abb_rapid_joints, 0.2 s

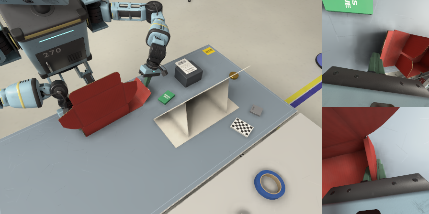R joints 115 32 -101 109 60 -75 83, 541 -112 25, 44 1 -90, 1 -100 0, 9. L joints 114 60 -95 98 108 -70 34, 512 280 45, 1 -40 -92, 0 -92 40, 0. Torso joints 422. Base. Camera 1196 -114 879, -49 36 -80, 59 81 0
T_ROB_R: MoveAbsJ [115.2,31.8,-101.3,109.2,60.4,-74.8,82.9], vmax, fine, tool0;
T_ROB_R: g_MoveTo 9.3;
T_ROB_L: MoveAbsJ [113.8,60.2,-95.0,97.8,108.0,-69.7,33.6], vmax, fine, tool0;
T_ROB_L: g_MoveTo 0.0;
Set_torso [421.5];
Set_base [0.0,0.0,0.0];

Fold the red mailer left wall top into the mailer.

T_ROB_R: MoveAbsJ [114.3,31.8,-101.9,108.9,59.1,-73.9,83.3], vmax, fine, tool0;
T_ROB_R: g_MoveTo 8.0;
T_ROB_L: MoveAbsJ [111.9,59.4,-95.0,100.3,105.2,-64.8,35.3], vmax, fine, tool0;
Set_base [0.0,0.1,0.0];
